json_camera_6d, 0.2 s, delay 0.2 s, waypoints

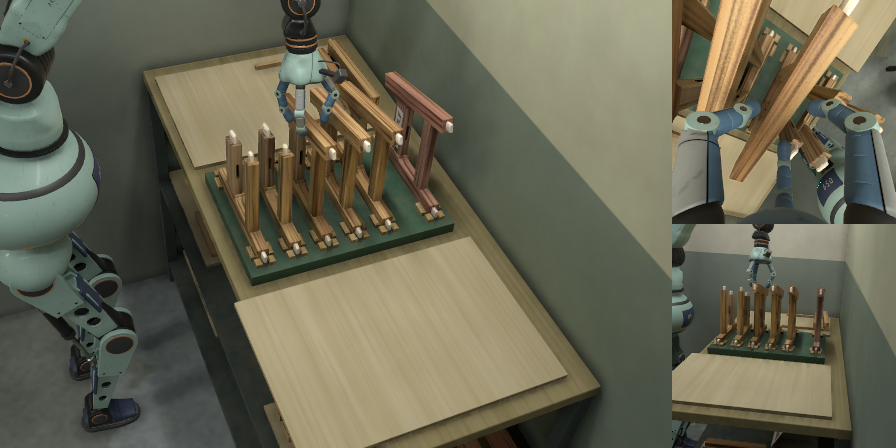R -60 -205 1647, 3 83 55, -92 24 -32, 62, tips 0 -39 146, 33 19 147, -34 20 146. Base. Camera 1315, 7 -69 -72
{"arm": {"position": [-0.060, -0.205, 1.647], "rotation": [0.400, 0.496, -0.771, -0.916, 0.240, -0.321], "gripper": 0.062, "thumb": [0.000, -0.039, 0.146], "index": [0.033, 0.019, 0.147], "middle": [-0.034, 0.020, 0.146]}, "base": [0.000, 0.000, 0.000]}

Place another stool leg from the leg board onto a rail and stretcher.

{"arm": {"position": [-0.056, -0.232, 1.646], "rotation": [0.474, 0.471, -0.744, -0.879, 0.298, -0.371], "gripper": 0.061, "thumb": [0.000, -0.039, 0.146], "index": [0.034, 0.020, 0.147], "middle": [-0.034, 0.019, 0.146]}, "base": [0.000, 0.000, 0.000]}
